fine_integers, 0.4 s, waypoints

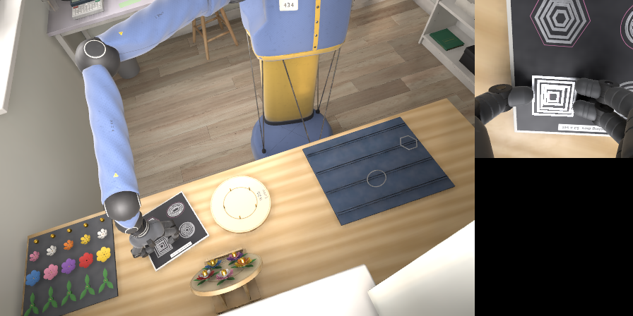R 852 -619 794, -1 0 -100, -50 87 1, 49, tips 0 -36 159, 15 35 162, -15 36 162. Base. Camera 1193 -225 1848, -53 -7 -84, 7 99 -13
85211,-61923,79387,8011,-30234,-90,4939,0,-3647,15939,1517,3490,16214,-1517,3594,16172,0,0,0

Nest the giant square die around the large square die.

85185,-61952,79593,8014,-30230,-81,5139,0,-3747,16039,1517,3590,16414,-1517,3694,16372,-1,0,-3
